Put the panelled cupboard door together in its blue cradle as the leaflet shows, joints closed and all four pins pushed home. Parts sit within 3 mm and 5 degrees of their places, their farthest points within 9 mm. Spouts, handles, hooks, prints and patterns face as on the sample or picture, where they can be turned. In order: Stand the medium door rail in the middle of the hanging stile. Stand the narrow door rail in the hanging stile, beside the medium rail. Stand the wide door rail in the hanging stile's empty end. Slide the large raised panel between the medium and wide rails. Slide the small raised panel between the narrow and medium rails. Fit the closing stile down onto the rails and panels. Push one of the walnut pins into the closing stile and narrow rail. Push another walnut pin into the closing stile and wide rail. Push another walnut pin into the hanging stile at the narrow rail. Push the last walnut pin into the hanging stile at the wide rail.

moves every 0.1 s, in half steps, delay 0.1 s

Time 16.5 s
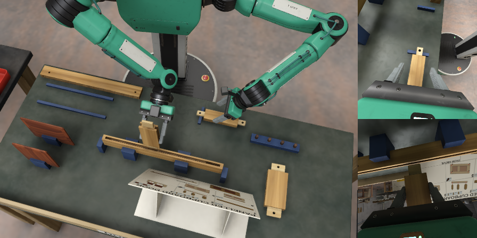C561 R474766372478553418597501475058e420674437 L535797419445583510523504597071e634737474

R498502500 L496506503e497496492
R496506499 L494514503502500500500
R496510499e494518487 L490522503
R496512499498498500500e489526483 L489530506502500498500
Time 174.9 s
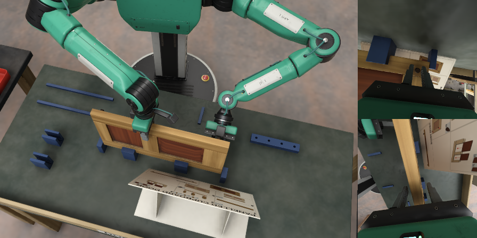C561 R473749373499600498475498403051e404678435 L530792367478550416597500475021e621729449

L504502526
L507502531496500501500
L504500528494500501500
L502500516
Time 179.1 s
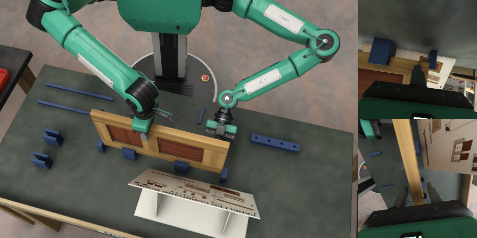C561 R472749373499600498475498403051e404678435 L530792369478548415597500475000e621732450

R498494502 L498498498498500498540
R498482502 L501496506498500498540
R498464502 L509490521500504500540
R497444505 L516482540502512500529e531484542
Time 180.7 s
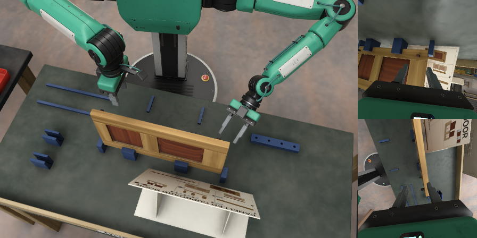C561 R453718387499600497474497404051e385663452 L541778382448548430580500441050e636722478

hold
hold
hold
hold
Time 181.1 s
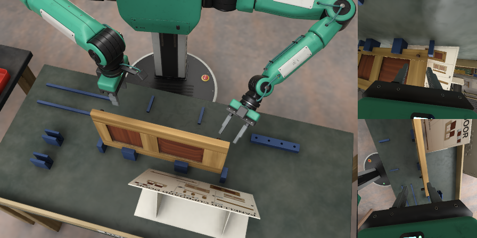C561 R453718388499600497474497404051e385663452 L541778382448548429580500441050e636722478

hold
hold
hold
hold
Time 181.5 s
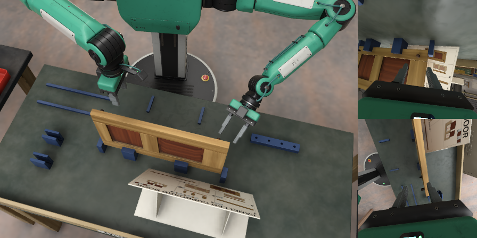C561 R453718388499600497474497404051e385663452 L541778382448548429580500441050e636722478

done
